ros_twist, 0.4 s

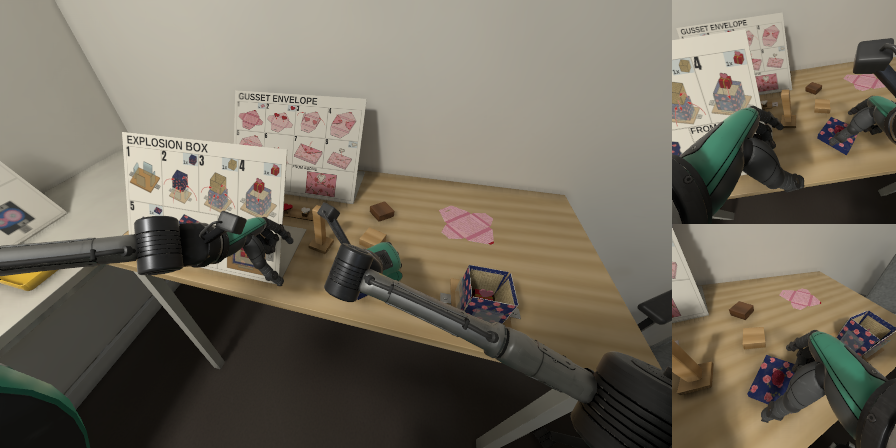R 509 70 58, 36 33 -87, 67 -74 0, 71, tips 15 -12 123, 15 103 125, 7 44 74, -10 40 66, -21 39 59. L 436 223 122, 15 -49 -86, -98 -17 -8, 56, tips 15 2 124, 15 -95 125, 6 -44 74, -10 -41 66, -21 -39 60. Base. Camera 128 23 526, 71 21 -67, 26 -97 -3

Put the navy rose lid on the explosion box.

right_twist: {linear: {x: 0.010, y: 0.007, z: -0.085}, angular: {x: 0.00, y: 0.00, z: 0.00}}
right_gripper: {position: 0.071}
right_thumb: {thumb_x: 0.000, thumb_y: 0.000, thumb_z: 0.000}
right_index: {index_x: 0.000, index_y: 0.000, index_z: 0.000}
right_middle: {middle_x: 0.000, middle_y: 0.000, middle_z: 0.000}
right_ring: {ring_x: 0.000, ring_y: 0.000, ring_z: 0.000}
right_little: {little_x: 0.000, little_y: 0.000, little_z: 0.000}
left_twist: {linear: {x: 0.000, y: 0.000, z: 0.000}, angular: {x: 0.00, y: 0.00, z: 0.00}}
left_gripper: {position: 0.056}
left_thumb: {thumb_x: 0.000, thumb_y: 0.000, thumb_z: 0.000}
left_index: {index_x: 0.000, index_y: 0.000, index_z: 0.000}
left_middle: {middle_x: 0.000, middle_y: 0.000, middle_z: 0.000}
left_ring: {ring_x: 0.000, ring_y: 0.000, ring_z: 0.000}
left_little: {little_x: 0.000, little_y: 0.000, little_z: 0.000}
cmd_vel: {linear: {x: 0.000, y: 0.000}, angular: {z: 0.000}}
